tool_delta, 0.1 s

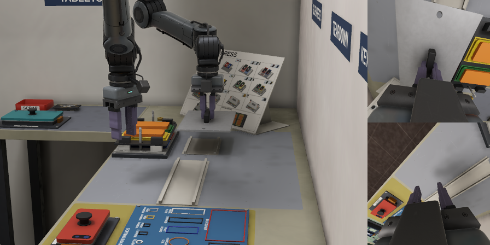R -157 414 1506, 0 100 0, 62 0 78, 43. L 70 451 1842, 0 100 0, -99 0 15, 16. Base. Camera 556, 0 25 97, 100 1 0

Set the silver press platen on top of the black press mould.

R500500500500500500500 L502546489499500499484 B500500500
